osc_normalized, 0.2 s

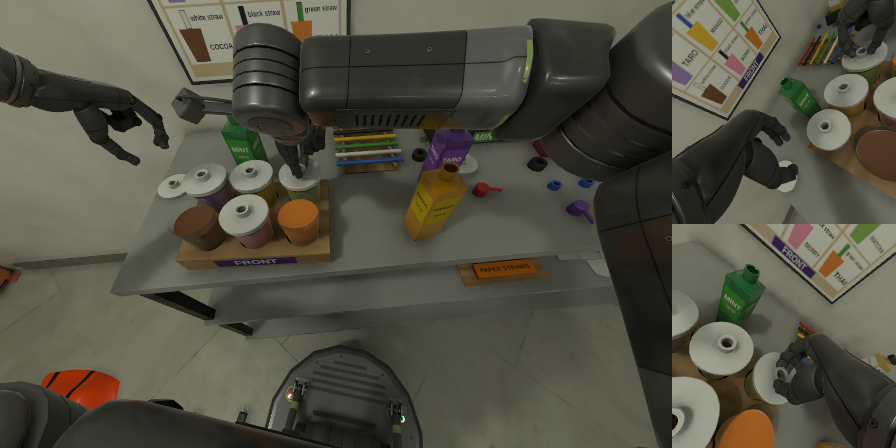R 476 152 133, 1 1 -100, 99 17 1, 16, tips 15 35 124, 24 67 125, 6 65 125, -10 42 56, -22 42 51. L 436 418 180, 0 0 -100, -94 34 0, 38, tips 15 -20 124, 23 -73 126, 6 -73 125, -10 -40 66, -22 -39 59. Base. Head 10 45. Camera 164 16 428, 55 12 -83, 17 -98 -3

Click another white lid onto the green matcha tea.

[0.003, 0.002, -0.003, 0.000, 0.000, 0.000, 0.97, 0.000, 0.000, 0.000, 0.000, 0.000, 0.000, 0.000, 0.000, 0.000, 0.000, 0.000, 0.000, 0.000, 0.000, 0.000, 0.000, 0.000, 0.000, 0.000, 0.000, 0.000, 0.22, 0.000, 0.000, 0.000, 0.000, 0.000, 0.000, 0.000, 0.000, 0.000, 0.000, 0.000, 0.000, 0.000, 0.000, 0.000, 0.000, 0.000, 0.000, 0.000, 0.000]
